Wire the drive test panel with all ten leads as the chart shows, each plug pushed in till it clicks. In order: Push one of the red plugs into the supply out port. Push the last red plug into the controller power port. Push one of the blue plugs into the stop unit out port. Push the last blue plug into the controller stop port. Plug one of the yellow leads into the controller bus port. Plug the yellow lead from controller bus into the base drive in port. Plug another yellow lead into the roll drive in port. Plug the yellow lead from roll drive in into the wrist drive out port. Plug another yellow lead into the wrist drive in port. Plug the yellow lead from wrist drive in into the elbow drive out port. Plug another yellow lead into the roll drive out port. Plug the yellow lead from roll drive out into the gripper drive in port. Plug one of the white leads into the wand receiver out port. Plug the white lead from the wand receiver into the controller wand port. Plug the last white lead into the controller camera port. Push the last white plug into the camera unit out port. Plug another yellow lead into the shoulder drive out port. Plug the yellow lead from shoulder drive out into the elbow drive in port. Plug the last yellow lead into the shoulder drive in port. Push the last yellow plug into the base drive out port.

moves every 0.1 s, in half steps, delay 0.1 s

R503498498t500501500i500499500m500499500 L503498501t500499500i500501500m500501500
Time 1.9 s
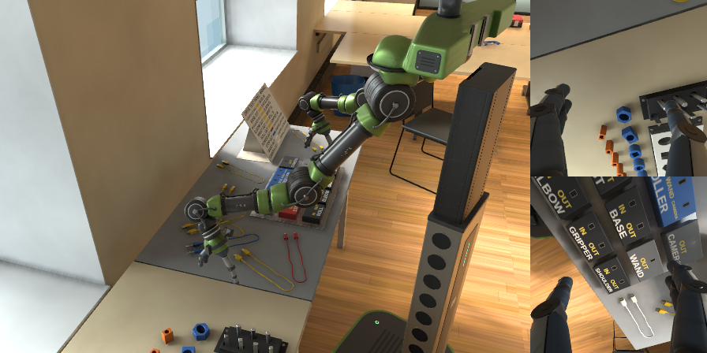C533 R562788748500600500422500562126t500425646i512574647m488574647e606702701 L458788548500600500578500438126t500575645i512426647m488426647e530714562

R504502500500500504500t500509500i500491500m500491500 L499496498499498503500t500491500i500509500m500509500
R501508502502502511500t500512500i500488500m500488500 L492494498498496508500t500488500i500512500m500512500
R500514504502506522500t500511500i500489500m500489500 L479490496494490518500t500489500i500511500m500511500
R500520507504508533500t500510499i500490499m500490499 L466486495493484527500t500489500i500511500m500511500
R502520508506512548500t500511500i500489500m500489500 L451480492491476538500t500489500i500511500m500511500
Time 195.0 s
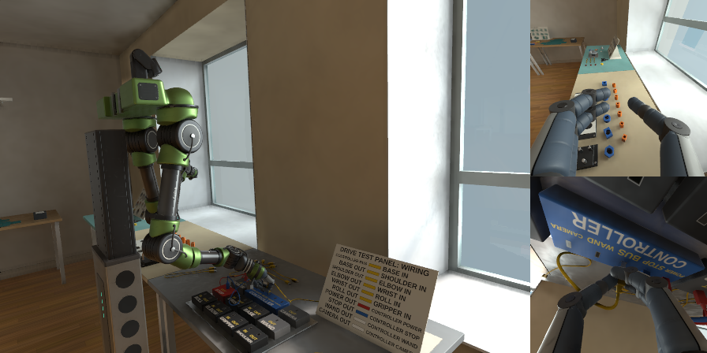C506 R499659584538583541411519542000t500491644i512498644m488513647e415581506 L374551755455535582589508545024t500521645i512481646m488480647e368582634

hold
R498506499t500513494i500495498m500484494
R497506496t500515492i500493496m500482492
R497508496t500518490i500491495m500480491
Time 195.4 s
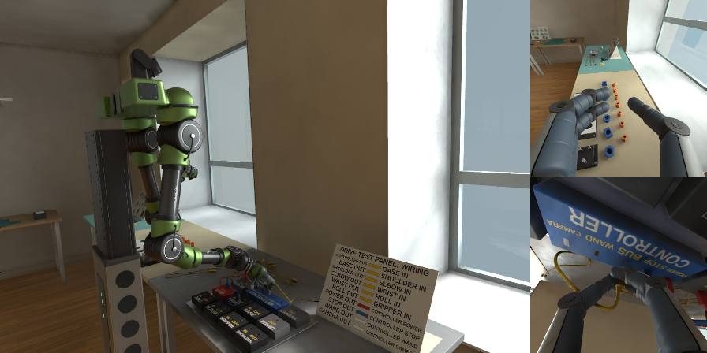C506 R500659585538583542411520542000t500491644i512497643m488513647e416581506 L374551755455535582589508545024t500521645i512481646m488480647e368582634

Rt500520489i500489494m500478490
Rt500522487i500488493m500476488
Rt500522487i500487493m500475488
hold
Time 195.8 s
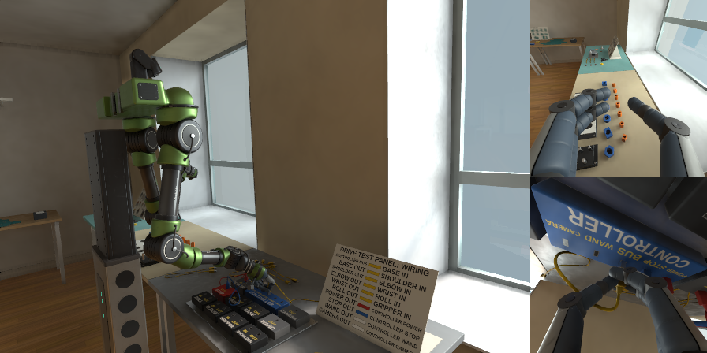C506 R499660585538582542411520542000t500492643i512496643m488513647e416581506 L374551755455535582589508545024t500521645i512481646m488480647e368582634

Ri500488493
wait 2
R499500497
R499494497
R499486497
R500482500
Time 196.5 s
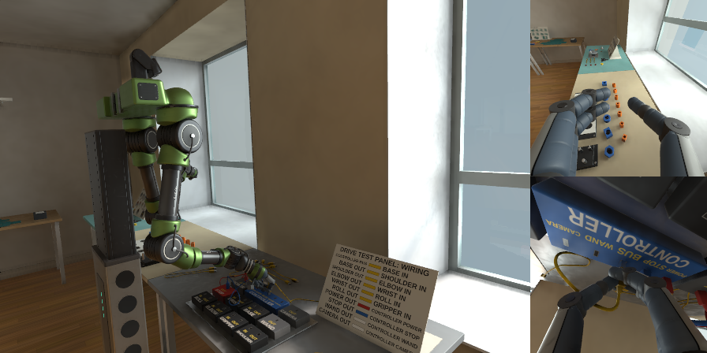C506 R499660585538583542411520542000t500492643i512495643m488513647e416581506 L374552755455535582589508545024t500521645i512481646m488480647e368582634

R500480500t500517492i500492496m500478490
R498484499t500511495i500497498m500483492
Rt500508497i500499499m500485494
R499494497
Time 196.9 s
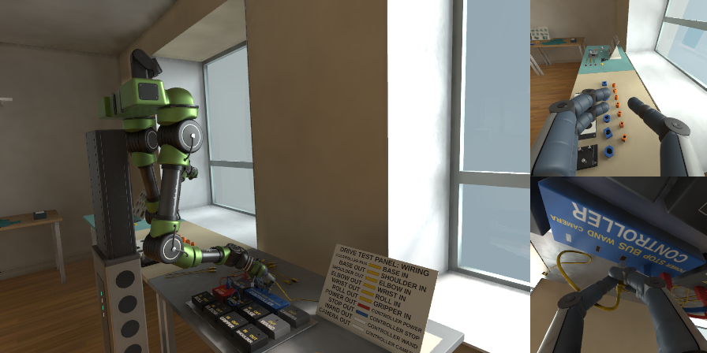C506 R499657586538583541411519542000t500492644i512496643m488513647e415581506 L374551755455535582589508545024t500521645i512481646m488480647e368582634

hold
hold
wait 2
R496502494503500499500
R494506489506498501500
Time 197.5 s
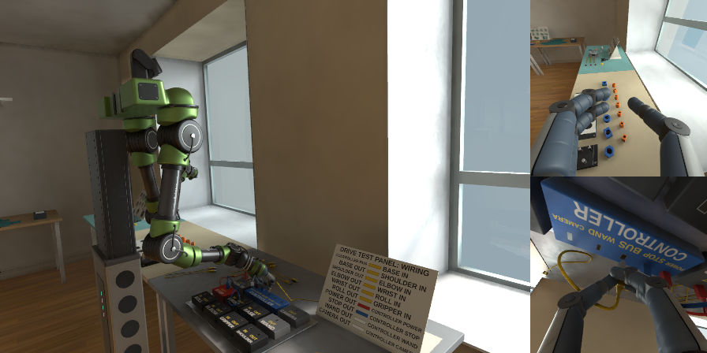C506 R500656586538583542411519542000t500491644i512497643m488513648e415581505 L374551755455535582589508545024t500521645i512481646m488480647e368582634

R492510485509498500500
R492510485509498500500
R495510491
R499508497504500500500
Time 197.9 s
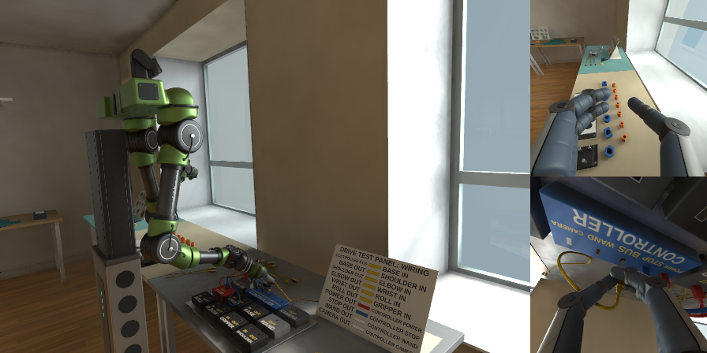C506 R499658584537581545411518542000t500491644i512497643m488513648e413580504 L374551755455535582589508545024t500521645i512481646m488480647e368582634

R503508504
R504508506
R506506507
R504504506
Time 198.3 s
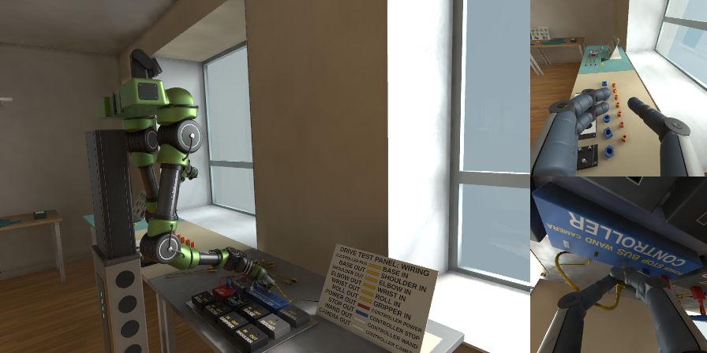C506 R499659584537580546411517542000t500491644i512497643m488513648e413581505 L374551755455535582589508545024t500521645i512481646m488480647e368582634

R503504504
R499504497
R500504496
R498504495
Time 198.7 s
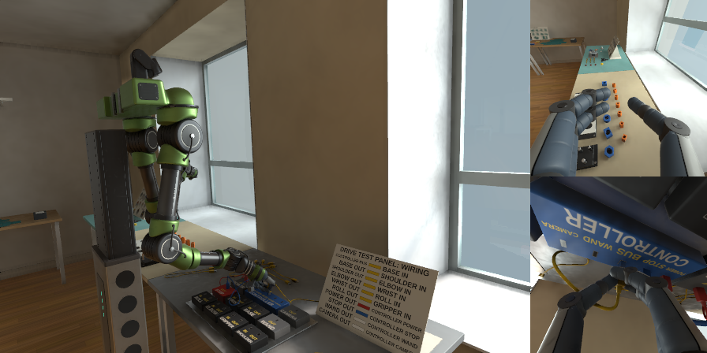C506 R499660585537580546411517542000t500491644i512497643m488513648e414581506 L374551755455535582589508545024t500521645i512481646m488480647e368582634

hold
hold
Rt500512495i500495498m500483493
Rt500514493i500493497m500481492
Rt500517491i500491495m500479490
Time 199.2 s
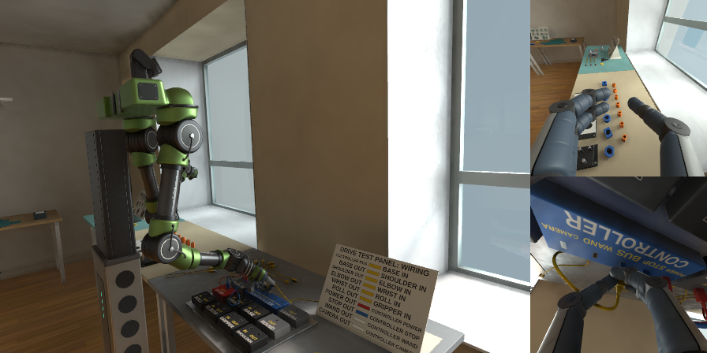C506 R499660585537580546411517542000t500491644i512497643m488513647e414581506 L374551755455535582589508545024t500521645i512481646m488480647e368582634

Rt500519489i500490494m500477489
R499502497t500523487i500488492m500474487
R501512498499498502500
R501520498499494502500t500522488
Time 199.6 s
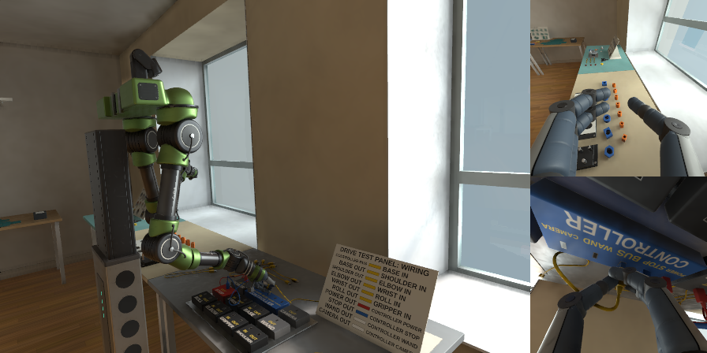C506 R499660585537580546411517542000t500492643i512495642m488513647e414581506 L374551755455535582589508545024t500521645i512481646m488480647e368582634

R501526498499492502500
R500528496500492500500
R501522498500494500500
R500522496
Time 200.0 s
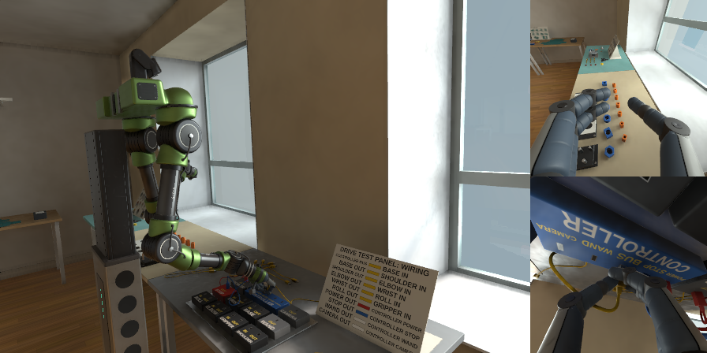C506 R500662585536580548409517539000t500492643i512495642m488513647e414581507 L374551755455535582589508545024t500521645i512481646m488480647e368582634

hold
Rt500522486m500475488
R499514497
R499516497
R499516497
hold
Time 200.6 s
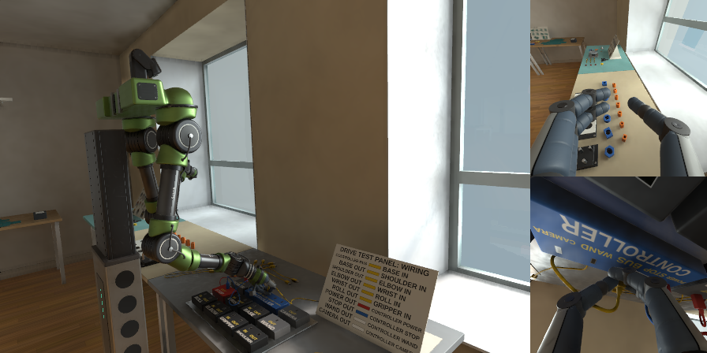C506 R500663585535580549409517538000t500492642i512495642m488512647e414581507 L374551755455535582589508545024t500521645i512481646m488480647e368582634

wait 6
R501502498t500515493i500493496m500483493
Rt500504499i500498499m500496499
Rt500499500i500501500m500501500
R501502498
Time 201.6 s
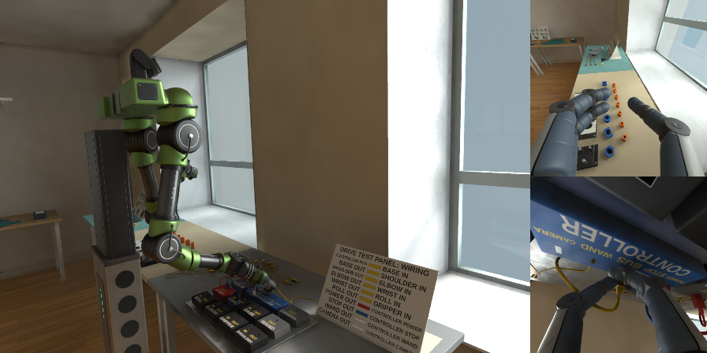C506 R500663585535580549409517538000t500492643i512496642m488513647e414581507 L374551755455535582589508545024t500521645i512481646m488480647e368582634

R497498496t500499500i500501500m500500499
R492488494t500498500i500502500m500501500
R483476485t500491501i500515502m500507499
R476464480i500520503m500507499
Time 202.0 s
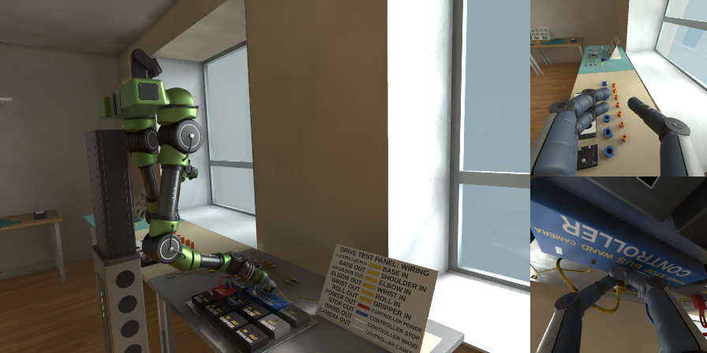C506 R500663585535581548409517538000t500490643i512497642m488516647e414581507 L374551755455535582589508545024t500521645i512481646m488480647e368582634

R472448476t500493502i500519504m500504499
R473430477t500496502i500512503
R477412483500502500500t500497501m500499500
R485400491504504502500
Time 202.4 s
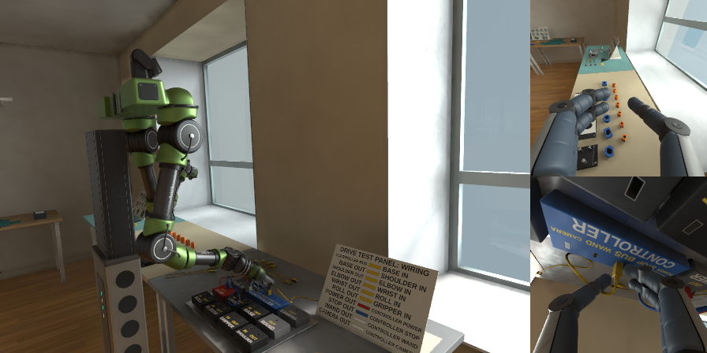C506 R496656582535581548409517538020t500481645i512517646m488521646e409579501 L374551755455535582589508545024t500521645i512481646m488480647e368582634

R492402503512508503500t500499500i500502500
R502414514521512507500
R510440527533520513500
R518464537543528518500
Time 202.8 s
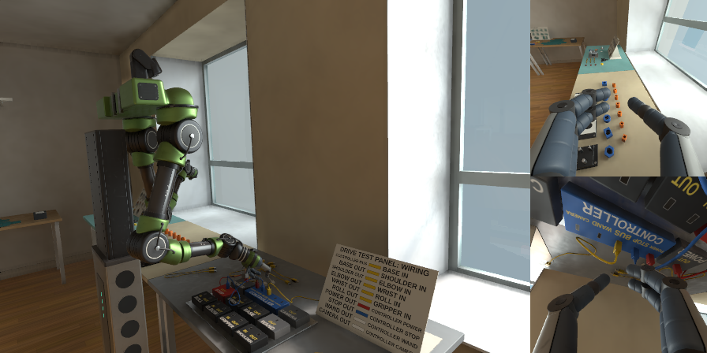C506 R494641582535579550410514542023t500479645i512519646m488520646e406576496 L374551755455535582589508545024t500521645i512481646m488480647e368582634

R524482542550534521500
R531492543553538523500
R534494540555540523500
R539494536555542523500
